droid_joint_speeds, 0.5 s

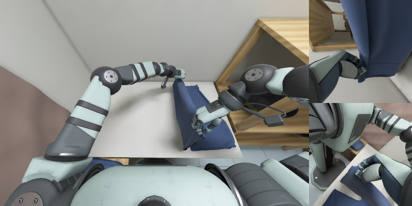R joints 140 69 78 139 57 -60 -75, 232 -170 279, -32 -10 -94, -3 100 -9, 0, tips 15 37 102, 18 50 106, 5 49 105, -11 44 103. L joints 103 -8 50 57 4 -11 -104, 637 -164 138, 59 -13 -79, 9 99 -10, 0, tips 14 -37 102, 17 -51 106, 2 -48 105, -11 -42 102. Torso joints 649. Base. Head 0 57. Camera 124 -2 628, 54 0 -84, 0 -100 0

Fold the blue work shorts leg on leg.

[0.00, 0.00, 0.00, 0.00, 0.00, 0.00, 0.00, 1.00, 0.000, 0.000, 0.000, 0.000, 0.000, 0.000, 0.000, 0.000, 0.000, 0.000, 0.000, 0.000, 0.00, 0.00, 0.00, 0.00, 0.00, 0.00, 0.00, 1.00, 0.000, 0.000, 0.000, 0.000, 0.000, 0.000, 0.000, 0.000, 0.000, 0.000, 0.000, 0.000, 0.000, 0.000, 0.000, 0.000, 0.00, 0.00]
